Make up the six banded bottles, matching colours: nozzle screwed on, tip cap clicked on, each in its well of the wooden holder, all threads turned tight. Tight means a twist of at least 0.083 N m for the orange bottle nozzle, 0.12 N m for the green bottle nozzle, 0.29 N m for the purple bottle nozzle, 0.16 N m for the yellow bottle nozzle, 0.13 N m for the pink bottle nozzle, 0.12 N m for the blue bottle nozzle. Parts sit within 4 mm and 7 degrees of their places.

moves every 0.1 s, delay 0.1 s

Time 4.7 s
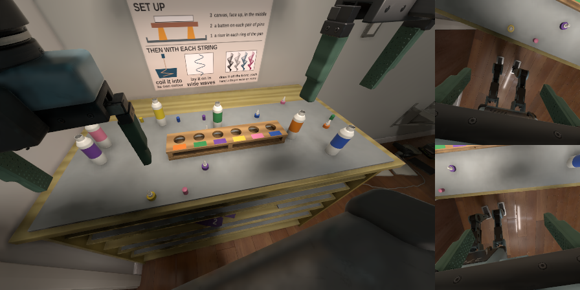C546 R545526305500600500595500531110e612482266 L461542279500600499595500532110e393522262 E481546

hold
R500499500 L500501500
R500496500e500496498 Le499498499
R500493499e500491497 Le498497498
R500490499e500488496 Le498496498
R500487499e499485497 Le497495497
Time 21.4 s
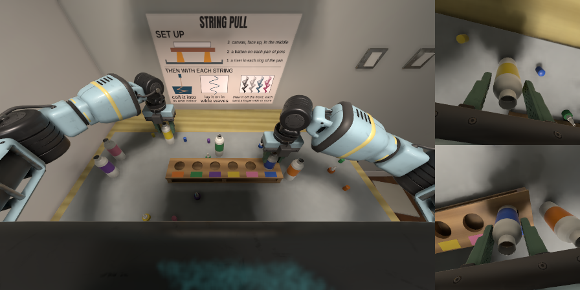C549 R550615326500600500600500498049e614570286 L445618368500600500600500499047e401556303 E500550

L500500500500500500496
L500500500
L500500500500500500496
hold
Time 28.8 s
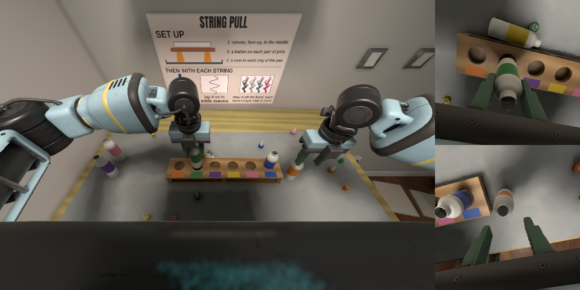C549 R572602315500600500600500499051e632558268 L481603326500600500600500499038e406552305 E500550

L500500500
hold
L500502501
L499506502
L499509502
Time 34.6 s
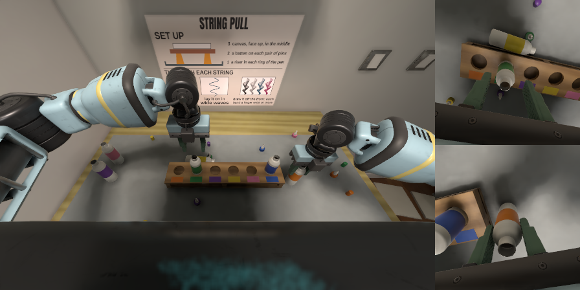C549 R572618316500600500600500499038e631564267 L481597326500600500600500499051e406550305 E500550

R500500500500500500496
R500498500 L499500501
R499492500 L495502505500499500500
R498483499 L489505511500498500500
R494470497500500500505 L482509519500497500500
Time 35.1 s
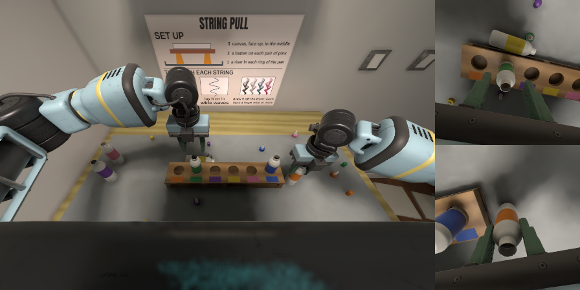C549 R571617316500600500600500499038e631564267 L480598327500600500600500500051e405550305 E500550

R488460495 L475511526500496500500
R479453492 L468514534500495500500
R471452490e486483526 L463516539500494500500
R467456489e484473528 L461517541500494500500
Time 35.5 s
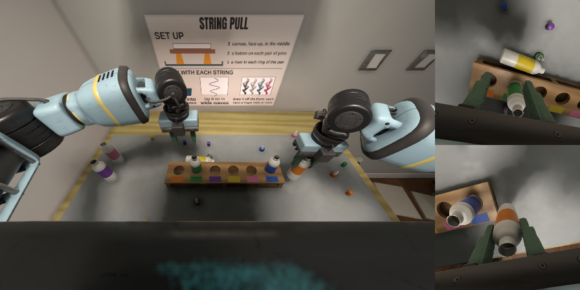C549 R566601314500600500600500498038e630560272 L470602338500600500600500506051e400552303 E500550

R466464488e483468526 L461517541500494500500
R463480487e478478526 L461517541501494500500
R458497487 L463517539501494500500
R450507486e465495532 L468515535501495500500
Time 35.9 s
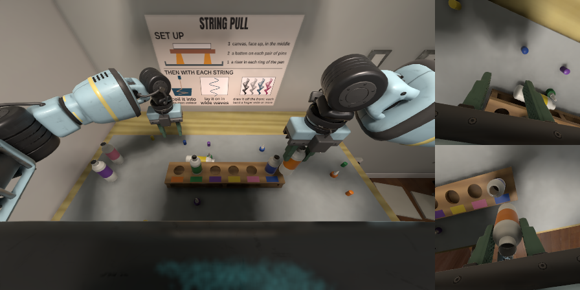C549 R551586309500600500600500498038e622549284 L453610357500600499599500515051e398554302 E500550

R444510486e457492534 L474512529500496500500
R441511487e450497533 L481508521500497500500
R440511488e445503530 L489505513501498500500
R440511490 L495502506
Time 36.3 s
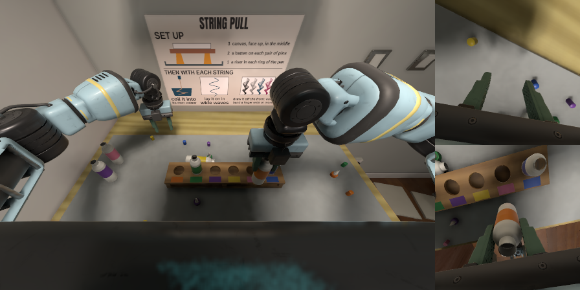C549 R528590303501600500600499498038e603547298 L442616369501600499598500521051e401556303 E500550

R440512493
R439511498
R439511502
R441511508
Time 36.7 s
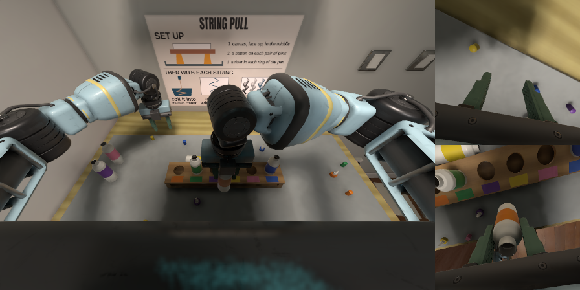C549 R501595301501600500600499498038e577549308 L441616371501600500598500522051e402556303 E500550

R442511515500500501500
R445511524
R450511531500500501500
R460510535e462499494
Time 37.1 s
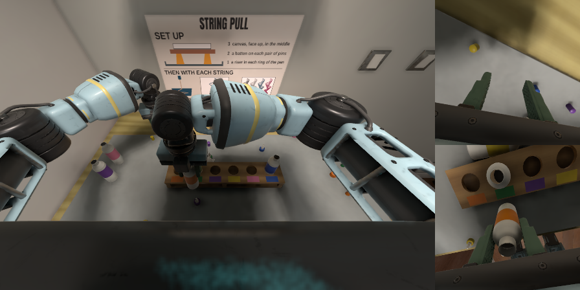C549 R476600307501600500600499498038e553551309 L441616371500600500598500522051e402556303 E500550

R472509535e471498494
R484506528e482499496
R491503520
R497502511
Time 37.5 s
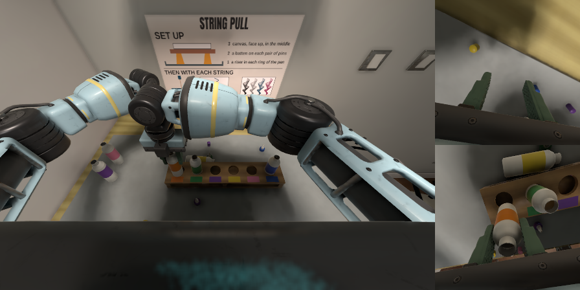C549 R463603320500600500600500498038e539551306 L441616371500600500598499522051e402556303 E500550

hold
R501500501
hold
hold
hold
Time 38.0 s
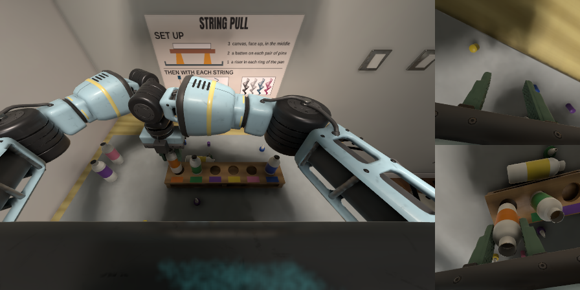C549 R462604323500600500600500498038e537551306 L441616370500600500598500522051e401556303 E500550

R501503502
R501507503
R501511502
R500513500
R500516500
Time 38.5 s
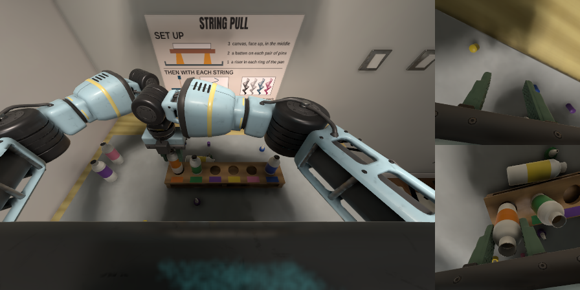C549 R463606324500600500600500498038e538552306 L441616370500600500598500522051e401556303 E500550

R500518500
R500516500
R500512500
R500506500
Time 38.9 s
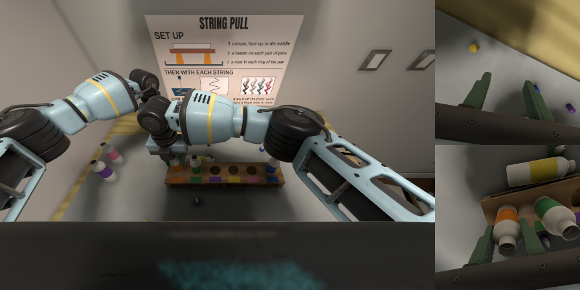C549 R463613323500600500600500498038e538556305 L441616370500600500598500522051e401556303 E500550

hold
hold
R500501500499500500513
hold
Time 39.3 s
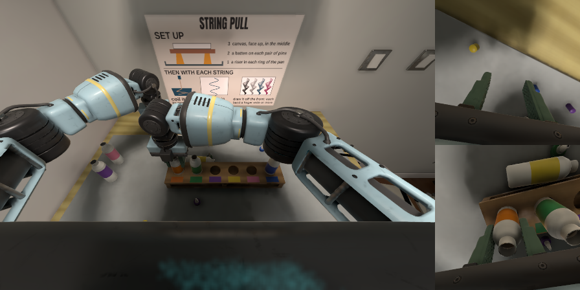C549 R463615324500600500600500498038e537557305 L441616370500600500598500522051e401556303 E500550

R500501500
hold
R500496500 L503500500500496500496
R500488500 L508501499500490500500
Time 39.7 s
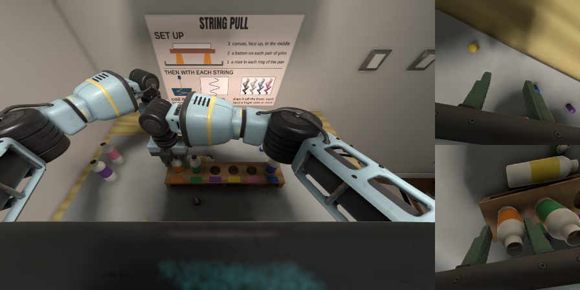C549 R463615324500600500600500498051e537557305 L441616370500600500597500523051e401556303 E500550

R500476500 L516501498500482500496
R501466500501500500500e502479503 L524502498500472500500
R504466501504499501500 L532503497500463500496
R509476501509497503500 L537504496500456500500
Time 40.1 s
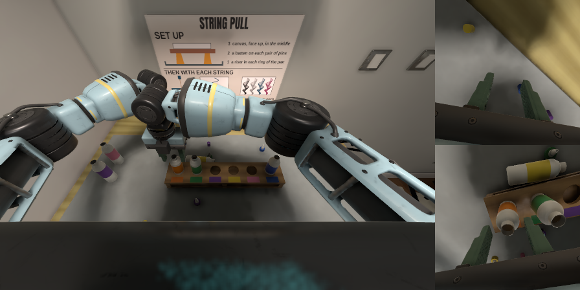C549 R463603324500600501600500498051e538552306 L449617369500600500584500554039e405556304 E500550

R516487500514496504500 L541504495500452500496
R522494500520495505500 L542504496500450500500
R525497500524494505500 L542504496500449499500
R526498499526494505500 L542505495501449499500
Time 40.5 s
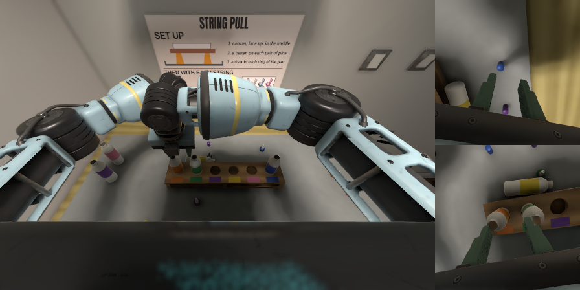C549 R470598324493597525600505506051e549547309 L466618367500600500529501596035e415558307 E500550

R527499499527494505500 L541505495501450500500
R527500499527495504500e529492500 L541504495500450500500
R527500499527495503500 L541504496500450499500
R527500498527495503500 L541504496501450499500
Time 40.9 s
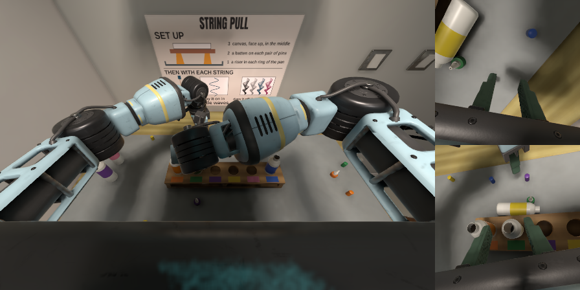C549 R482598323484578560598507518051e563544310 L484620365500600500456500590035e428561309 E500550

R525501498525496502500 L538505496500454500500
R521501498522497502500e507503500 L532503497500461500500
R516503499517498501500 L524502498501470500500
R510504499511499501500 L516502498501480500500
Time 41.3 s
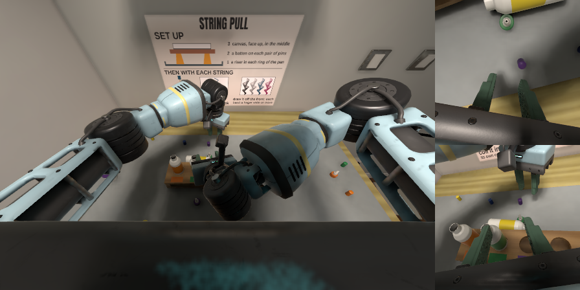C549 R492598322477553582597502526051e570545309 L500622363500600500411500546035e443562309 E500550

R506504500506499500500 L509500499500489499500
R503502500503500500500 L504500500500495499500
hold
hold
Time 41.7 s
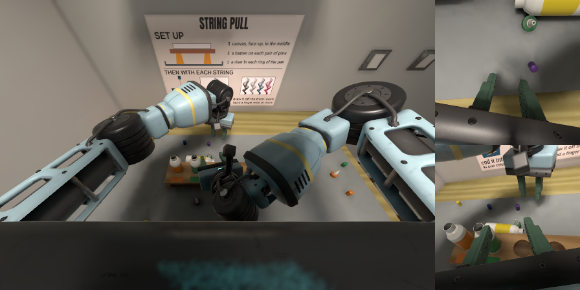C549 R495599322476545586596500526051e570547309 L503622362500600500405500531035e447562308 E500550

hold
B496502500
B485508500
B472515500
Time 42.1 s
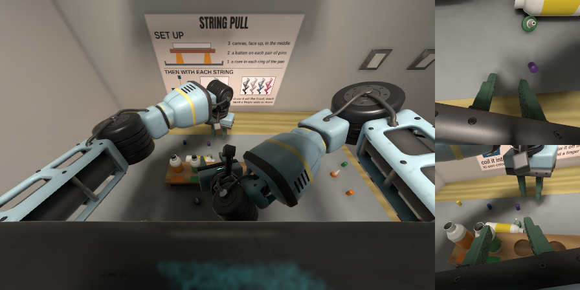C550 R494600321476545586596500526051e570547309 L503623362500600500405500532035e447562308 E500550

B462520500
B460522500
B466519500
B479511500
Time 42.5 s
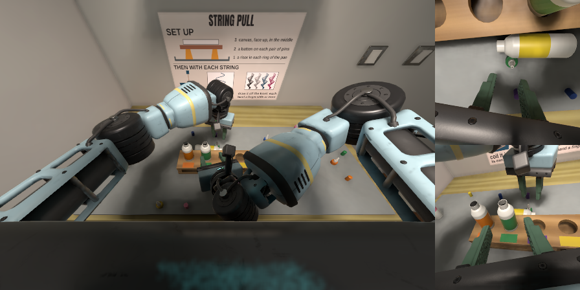C549 R495599322476545586596500526051e572547312 L503622363501600500405501532035e449562311 E500550

hold
hold
hold
hold
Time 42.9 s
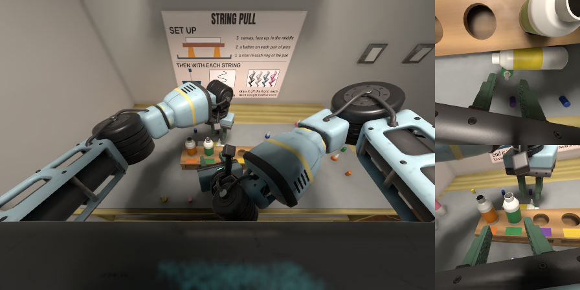C550 R494600322477545586596500526051e570547309 L503622362500600500405500532035e446562308 E500550

hold
R499500499
hold
hold
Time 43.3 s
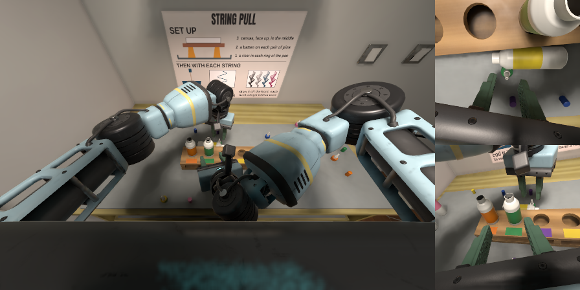C549 R495600322477545586596500526051e570547309 L503622362501600500405501532035e447562308 E500550

hold
hold
L500506502500499500500
L501514503500497500500
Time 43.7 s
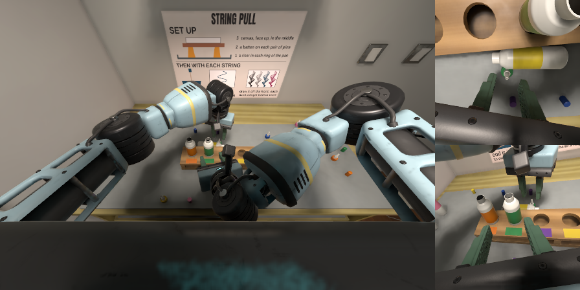C549 R494600322476545586596500526051e570547309 L503622363501600500405501532035e447562308 E500550

L501521502
L501524501500499501500
L500521499
L500516498
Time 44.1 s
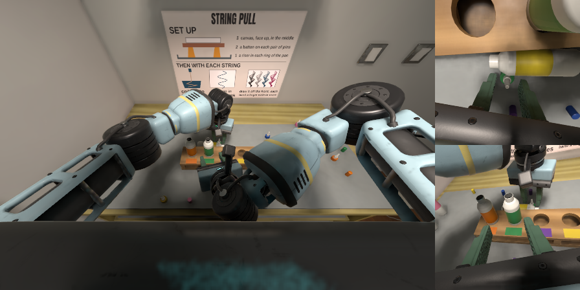C549 R495600322477545586596500526051e570547309 L504631363500600500404500529035e451565307 E500550

L499511498
L499505497500500500496
L499501498
L500501499500500500496
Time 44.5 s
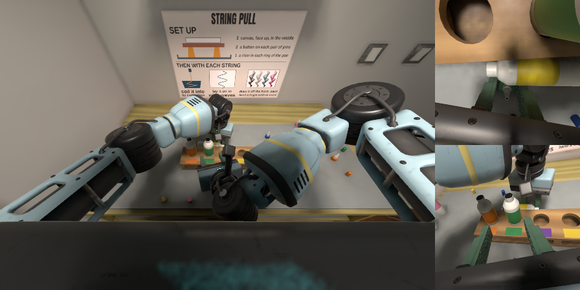C549 R494600322476545586596500526051e570547309 L503635362500600500404500529031e451568306 E500550

L500500500
L500500500500500500496
hold
L500500500500500500496
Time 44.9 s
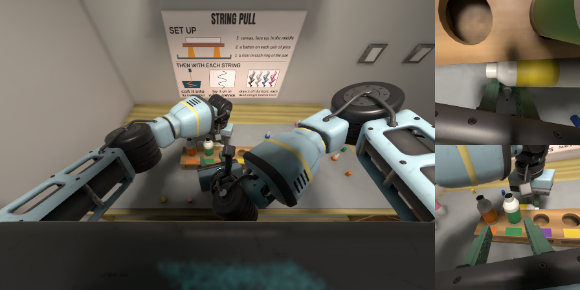C549 R494600322476545586596500526051e570547309 L503635362500600500404500529023e450568306 E500550

hold
R500501501 L500499501500500500496
R500507504 L501496503500500500505
R500514508 L501492504
R500522513 L501487503
R500526515e501512499 L500482501500499500500
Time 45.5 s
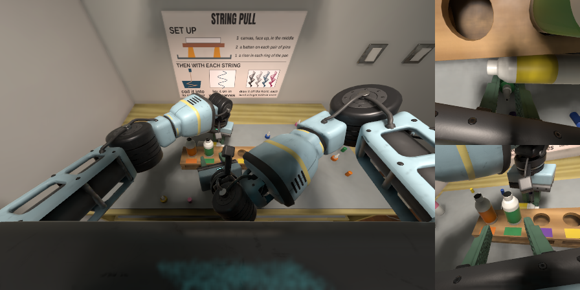C549 R495603324477545586596500526051e571549309 L503634363500600500404500529023e452567306 E500550

R500523513e500509499 L499472497500494500500
R499515508e500506499 L497463494500487499500
R499507504e500503500 L495460489500475499500
R500503501 L492465484499464500500
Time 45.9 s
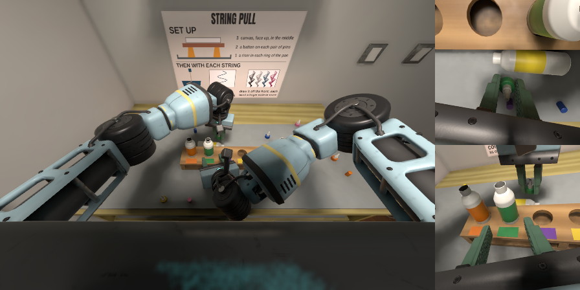C549 R495612329476545586596500526051e571553309 L503622362500600501402500519023e446562308 E500550

L491466482499458500500
L491465482500457500500
L491468481500456500500
L490473480499454499500
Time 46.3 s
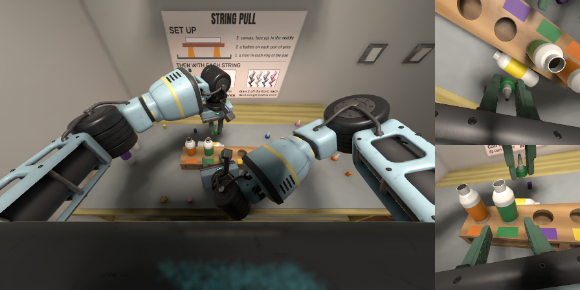C549 R495612329476545586596500527051e571553309 L499606355500600501407500462023e436558310 E500550

L489480480499452499500
L489487480500451500500
L491492481500456500500e484497498
L493494484499463500500e483486500
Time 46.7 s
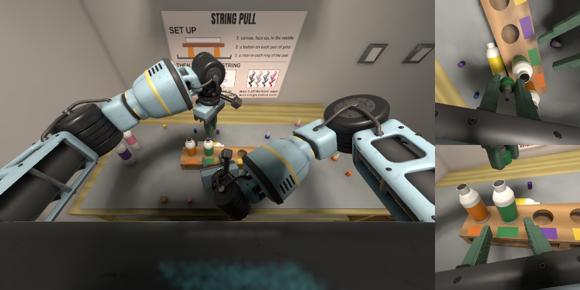C549 R495612329476545586596500527051e571553309 L494597347500600501454501411023e427558309 E500550

L495495489499473499500e487487500
L496499493499483500500
L498498497500491500500
hold
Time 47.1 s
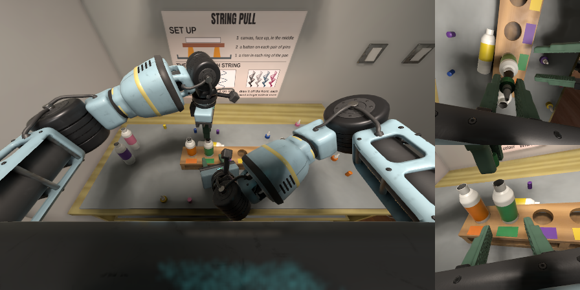C549 R495612329476545586596500527051e571553309 L492595342500600500494500400023e422554309 E500550

hold
hold
R498501506 L502506500
R496503513 L503513500
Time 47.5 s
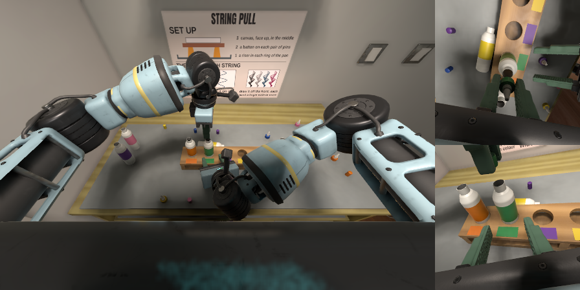C549 R495613329476545586596500527051e571553309 L492595341500600500497500400023e422554309 E500550

R494505520 L502514500
R493506524e497499500 L501511500
R493506524e496498501 L500508500
R493506522e496499500 L500506500
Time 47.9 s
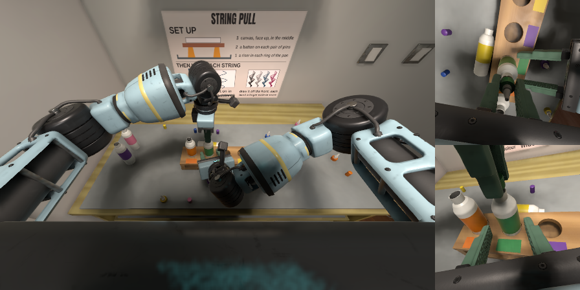C549 R492615339477545586596500526051e570553309 L493600341500600500497500400023e422557309 E500550

R495505516 L500504500
R498501510
R499502503
R500500501
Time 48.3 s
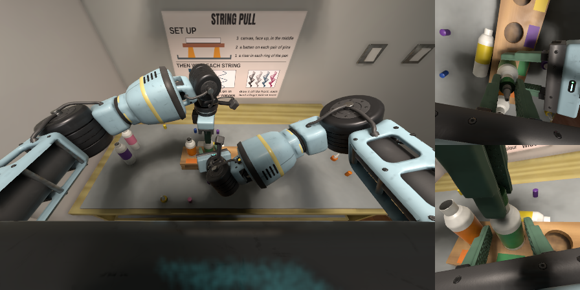C549 R490617345476545586596500527051e569554309 L493602342500600500497500400023e422558309 E500550

hold
hold
L501499500
R500500500 L501497500
L501497500
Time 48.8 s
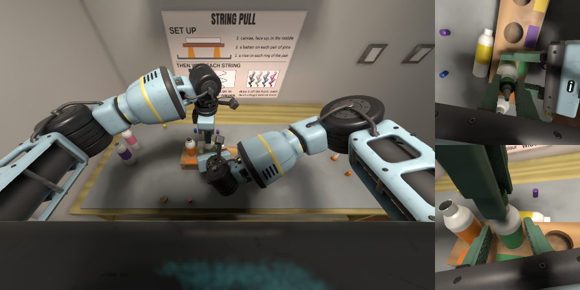C549 R490617345476545586596500527051e569554309 L493602341500600500497500400023e422558309 E500550

hold
L500503500
L500505500
hold
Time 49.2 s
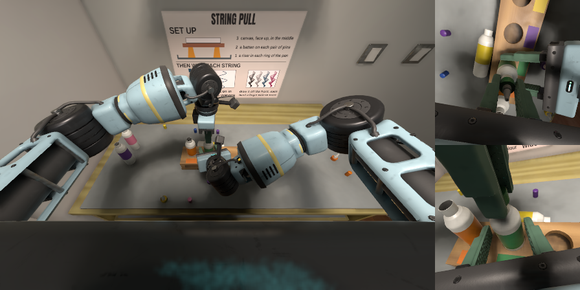C549 R490617345476545586596500527051e569554309 L493602341500600500497500400023e423558309 E500550

hold
L500499500
L499497500
hold
hold
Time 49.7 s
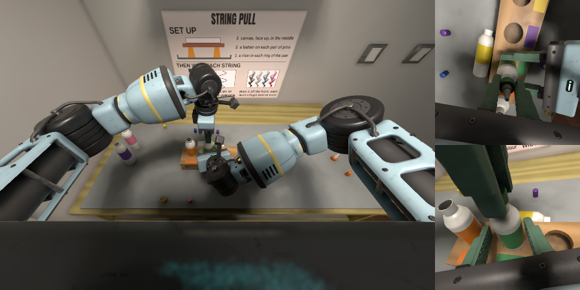C549 R490617345476545586596500527051e569554309 L493601341500600500497500400023e422558309 E500550

L500502500
L500503500
L499503500
L498501501
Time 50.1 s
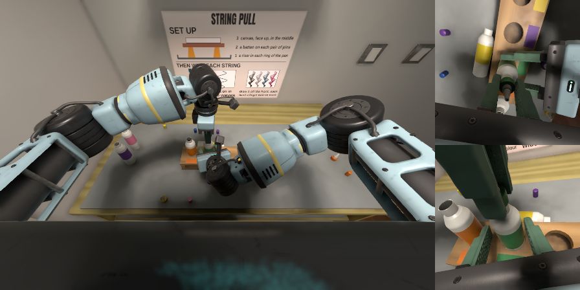C549 R490617345476545586596500527051e569554309 L493602341500600500497500400023e422558309 E500550

L499501501
L501501502
L502501501
L503501500
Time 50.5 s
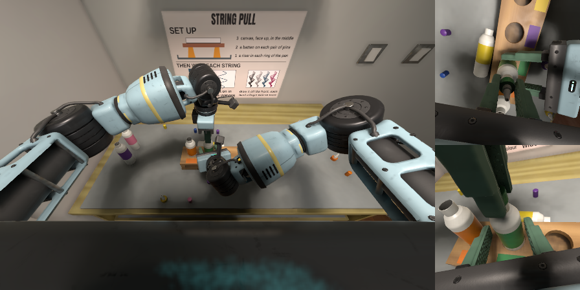C549 R490617345476545586596500527051e569554309 L493602342500600500497500400023e422558309 E500550

L502501498
L500501497
L498501498
L497501499
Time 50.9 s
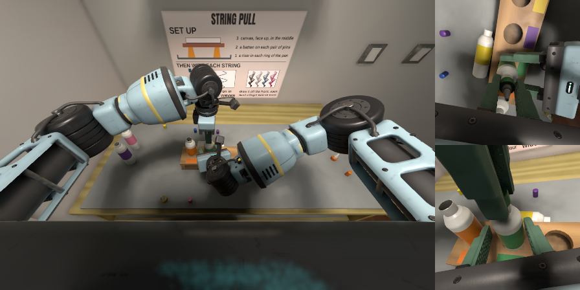C549 R490617345476545586596500527051e569554309 L493602341500600500497500400023e423558309 E500550

L498501500
L499501501
L500502502
L501502501
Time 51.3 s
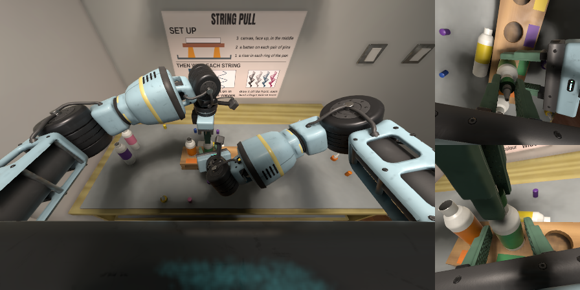C549 R490617345476545586596500527051e569554309 L492602341500600500497500400023e422558309 E500550

L501502500
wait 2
L501499500
L501497500
hold
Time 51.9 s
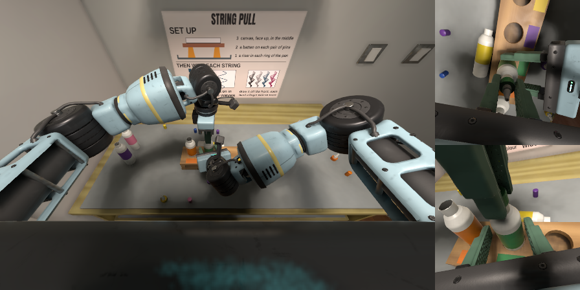C549 R490617345476545586596500527051e569554309 L493602341500600500497500400023e422558309 E500550

hold
L500502500
L500503501
L499503501
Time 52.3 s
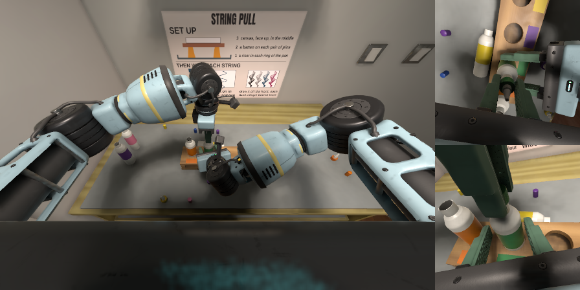C549 R490617345476545586596500527051e569554309 L493601341500600500497500400023e423558309 E500550

L498501500
L499501501
L501500502
L503500501
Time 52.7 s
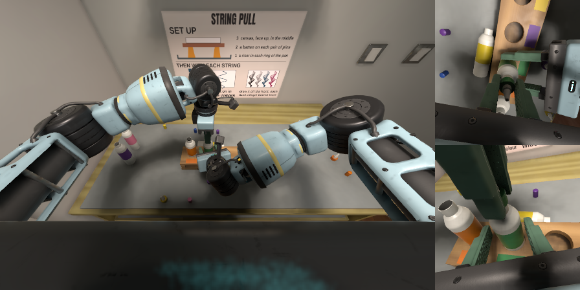C549 R490617345476545586596500527051e569554309 L492602342500600500497500400023e422558309 E500550

L503500499
L502500498
L500500497
L498500497
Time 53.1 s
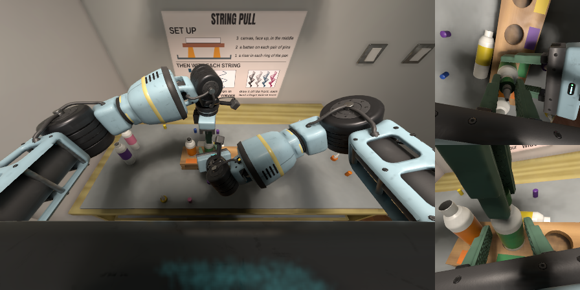C549 R490617345476545586596500527051e569554309 L493602342500600500497500400023e423558309 E500550

L497500498
L497500501
L498500502
L500501502
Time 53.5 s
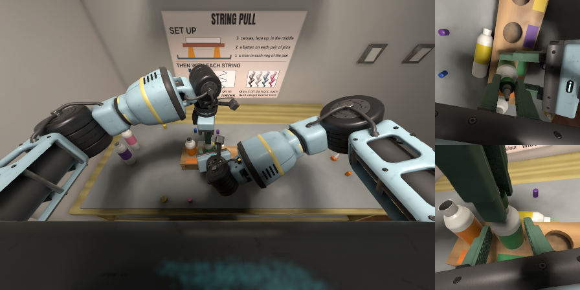C549 R490617345476545586596500527051e569554309 L493602341500600500497500400023e422558309 E500550

L502501501
hold
hold
hold
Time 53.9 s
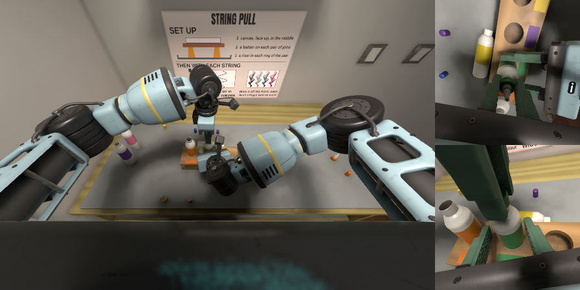C549 R490617345476545586596500527051e569554309 L493602342500600500497500400023e422558309 E500550

R500500500500500500496 L500502500
L500504500500504500500
R500500500500500500496 L500504500500522500500
L500501499500542500500
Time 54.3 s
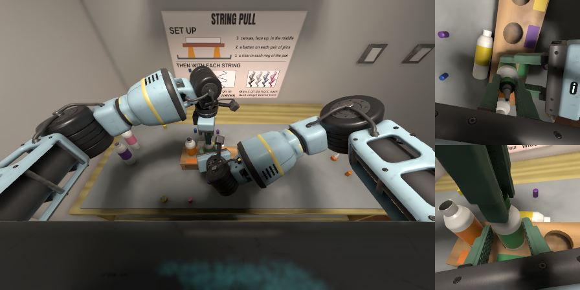C549 R491617345477545586596500526043e569554309 L493603342500600500490500400023e423559309 E500550

R499500500500500500496 L500501499500552500500
L500501499500554500500
R498500500500500500496 L500501500500554500500
L500501500500554500500
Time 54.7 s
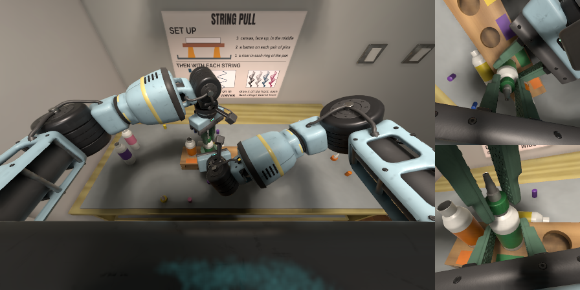C549 R491617345477545586597499526038e569554309 L493603341500600500424500435023e422557309 E500550

R498500499500499501496 L500501500500554500500
L500501500500554500500
R498500499500499501496 L500501501500555499500
R498500499500499500505 L500501501500554499500
